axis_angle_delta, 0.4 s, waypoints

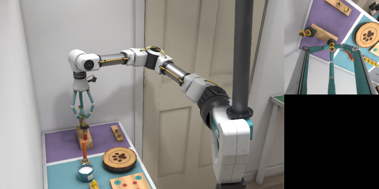R 648 -339 983, 0 0 -100, -32 95 0, 16, tips 0 -14 199, 13 8 199, -12 7 199. Base. Camera 347 857 1664, 1 -91 -42, -100 -2 2

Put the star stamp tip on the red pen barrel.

position: -0.1 -0.1 0.0; rotation: 0.00 0.00 -1.00 38.0; gripper: 0.1; thumb: 0.0 1.4 -0.5; index: -2.2 -1.1 -0.9; middle: 1.9 -1.3 -0.9
base: 0.0 0.0 0.0
